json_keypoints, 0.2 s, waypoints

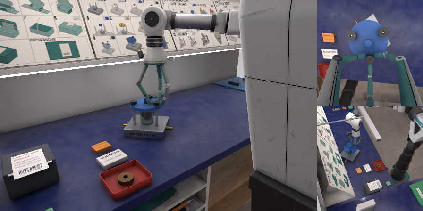R 566 -182 141, 0 0 -100, -40 -92 0, 35, tips 0 -24 199, 21 12 200, -20 12 200. Base. Camera -56 272 408, 75 -56 -35, -60 -80 -2
{"arm": {"points": [566.0, -182.0, 261.1, 576.3, -157.2, 141.0, 554.7, -207.3, 141.2], "thumb": [0.0, -23.6, 199.1], "index": [20.6, 12.1, 199.9], "middle": [-20.2, 12.0, 199.6]}, "base": [0.0, 0.0, 0.000]}

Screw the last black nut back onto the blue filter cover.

{"arm": {"points": [565.7, -182.0, 260.9, 548.1, -161.5, 140.8, 583.0, -203.3, 140.9], "thumb": [0.0, -22.9, 199.1], "index": [20.5, 11.9, 199.9], "middle": [-20.1, 12.4, 199.5]}, "base": [0.7, 0.3, 0.000]}
